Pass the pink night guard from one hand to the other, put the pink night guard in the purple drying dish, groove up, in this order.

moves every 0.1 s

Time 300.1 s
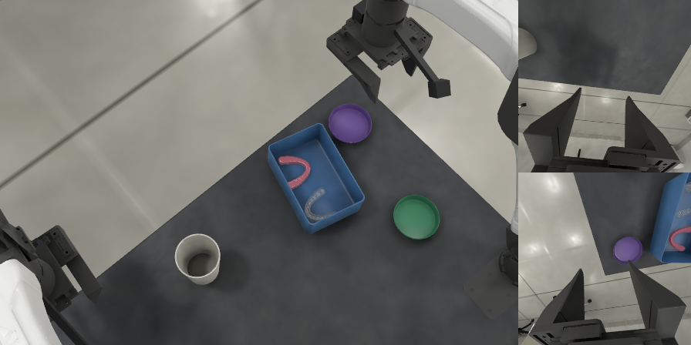C569 R553713369501600497420499439075 L436713278502600498421501439075

L500500500500500500494
L506498504501500500500
L516495511502499501493
L528491518504498502500
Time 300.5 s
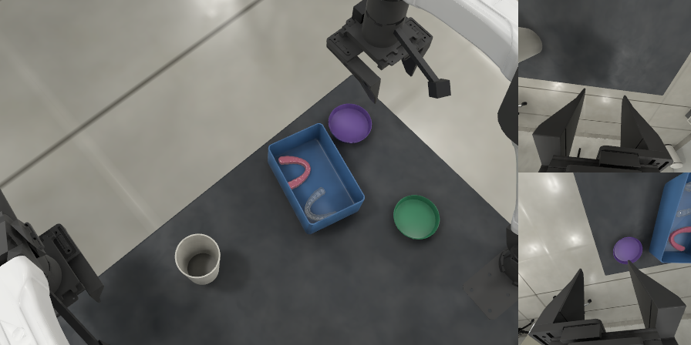C569 R553713369501600497420499439075 L438713280502600499421501439062

L541486525506497503494
L546484529507497503500
L548485531507497502493
L548487532507497502500
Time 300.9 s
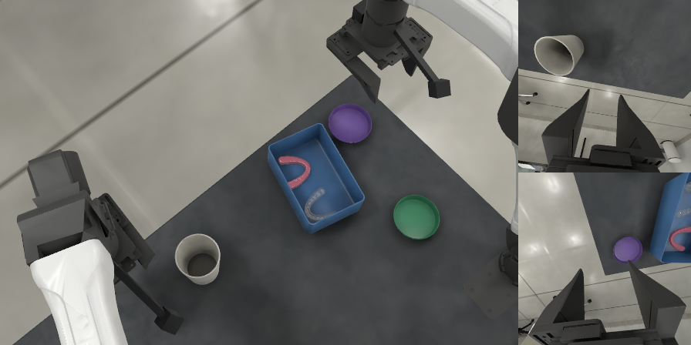C569 R553713369501600497420499439075 L455708291499600507423504436049

L548488533507496503494
L549488533508497504500
L551489533508497504494
L550493532507497503500
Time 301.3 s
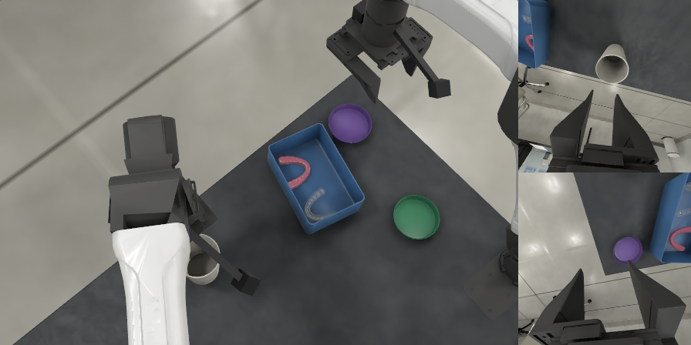C569 R553713369501600497420499439075 L477703305494598518426508434037

L550498531506496503493
L550502531506496503500
L551505532506497503496
L550508533507497503500
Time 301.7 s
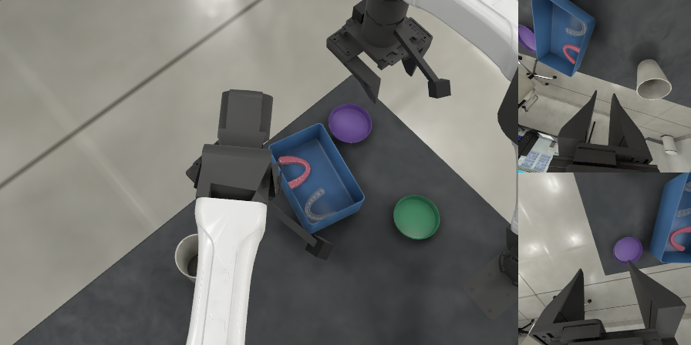C569 R553713369501600497420499439075 L494704315490596525428510431026

L549512533507497503500
L546515532507497503500
L544520533507497503500
L539523531506497503500
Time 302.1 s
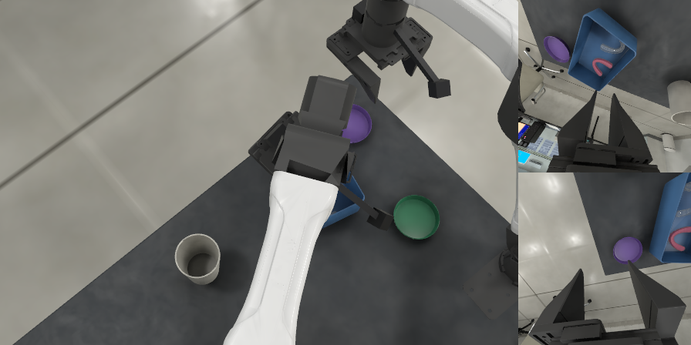C569 R553713369501600497420499439075 L515710329485593534431515429026

L532525529506497502500
L521524524505498502500
L513522518504499502500
L506515512
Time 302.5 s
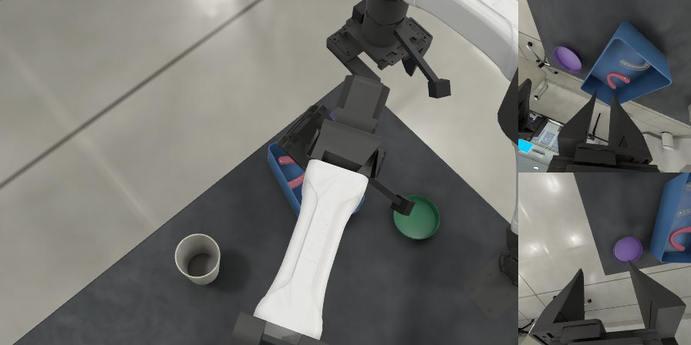C569 R553713369501600497420499439075 L522719337481590539432517428026

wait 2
L502502502
hold
L501502502
L498506504500499500500
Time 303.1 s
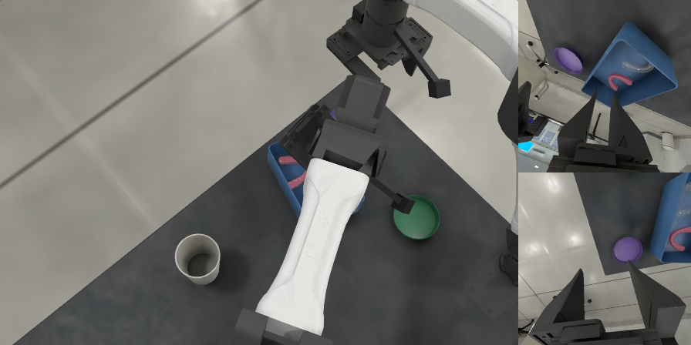C569 R553713369501600497420499439075 L522719338482590539432517429026

L493514508499499500500
L490520510498500499500
L486523513497500498500
L485525513497500498500
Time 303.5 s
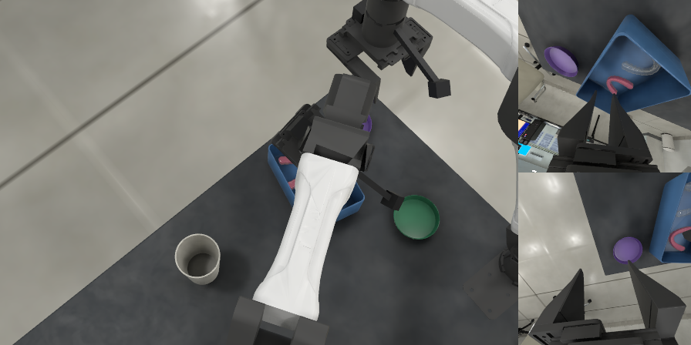C569 R553713369501600497420499439075 L519726341482592536433515428026

L486526512497500498500
L490525509
L494525507
L497522504500500500500
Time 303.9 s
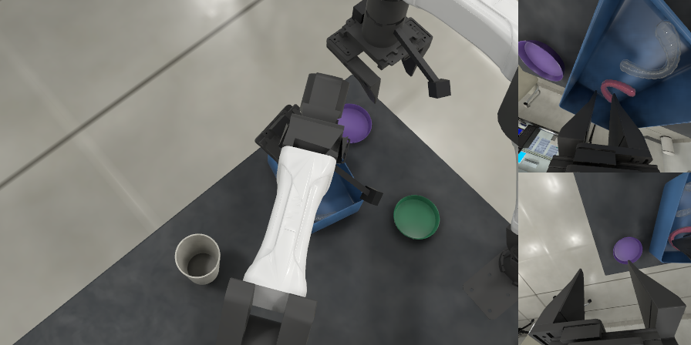C569 R553713369501600497420499439075 L515734344483593533433514427026

L498518502
L499512501
hold
hold
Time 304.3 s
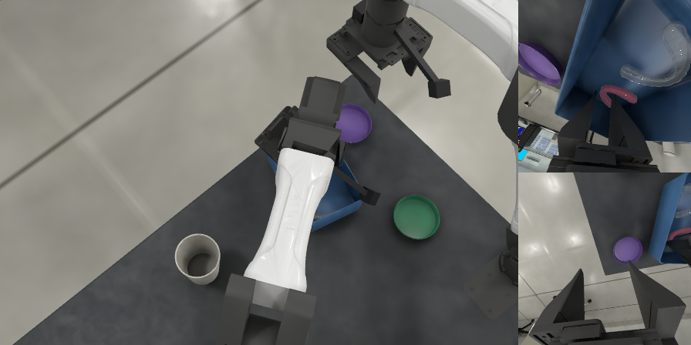C569 R553713369501600497420499439075 L514737345483592535433516427026

L498510497498500500474
hold
hold
hold
